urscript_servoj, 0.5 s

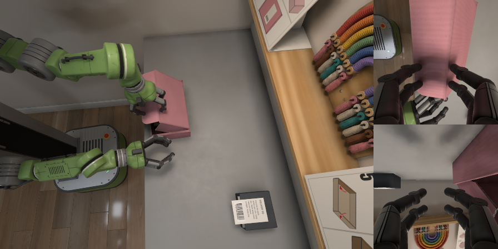R joints 5 -22 38 90 28 -47 -94, 634 -202 117, 92 10 -38, -10 99 1, 32, tips 18 -24 147, 18 24 147, -18 24 146, -18 -24 147. L joints -27 32 52 31 52 -141 -100, 602 -53 194, 11 0 -99, 99 -1 11, 50, tips 19 33 146, 18 -33 147, -18 -33 146, -18 33 146. Torso joints 645. Base. Camera 695 -366 799, 3 35 -94, 99 -16 -2
servoj([0.0863, -0.3858, 0.6680, 1.5730, 0.4903, -0.8126, -1.6427]) # right
rq_move(191) # right
set_thumb([0.018, -0.024, 0.147]) # right
set_index([0.018, 0.024, 0.147]) # right
set_middle([-0.018, 0.024, 0.146]) # right
set_ring([-0.018, -0.024, 0.147]) # right
servoj([-0.4691, 0.5601, 0.9100, 0.5435, 0.9111, -2.4691, -1.7385]) # left
rq_move(153) # left
set_thumb([0.019, 0.033, 0.146]) # left
set_index([0.018, -0.033, 0.147]) # left
set_middle([-0.018, -0.033, 0.146]) # left
set_ring([-0.018, 0.033, 0.146]) # left
set_torso([0.645])
set_base([0.000, 0.000, 0.0000])

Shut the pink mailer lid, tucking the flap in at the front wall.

servoj([0.0829, -0.3852, 0.6700, 1.5725, 0.4814, -0.8153, -1.6326]) # right
set_index([0.018, 0.023, 0.147]) # right
servoj([-0.4680, 0.5607, 0.9067, 0.5454, 0.9090, -2.4663, -1.7418]) # left
rq_move(154) # left
set_index([0.018, -0.033, 0.146]) # left
set_base([0.000, 0.000, -0.0001])
